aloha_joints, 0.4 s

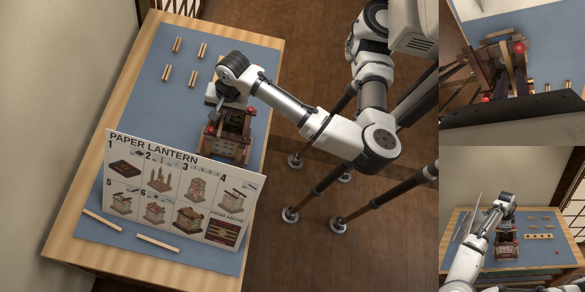R joints -94 98 84 118 -100 -91 65, 592 235 998, 0 -1 -100, 100 0 0, 16. Torso joints 674. Base. Camera 575 753 1852, 1 -44 -90, -97 -21 10
[-1.639, 1.707, 1.471, 2.066, -1.745, -1.587, 1.136, 0.14, 0.674, 0.000, 0.000, 0.000]

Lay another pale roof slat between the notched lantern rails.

[-1.636, 1.778, 1.361, 2.022, -1.856, -1.659, 1.150, 0.14, 0.674, 0.000, 0.000, 0.000]
